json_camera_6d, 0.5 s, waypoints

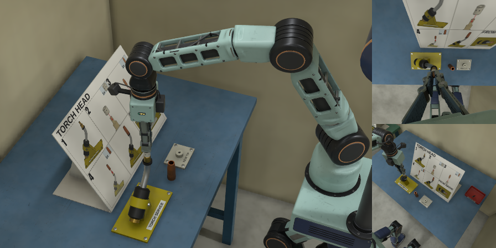R -105 52 1651, -1 72 69, 8 -69 72, 7. Camera 2217, 0 -72 -69
{"arm": {"position": [-0.105, 0.052, 1.651], "rotation": [-0.997, -0.061, 0.054, 0.081, -0.690, 0.719], "gripper": 0.007}}

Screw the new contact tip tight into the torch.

{"arm": {"position": [-0.105, 0.053, 1.651], "rotation": [-0.998, -0.043, 0.036, 0.056, -0.692, 0.720], "gripper": 0.022}}
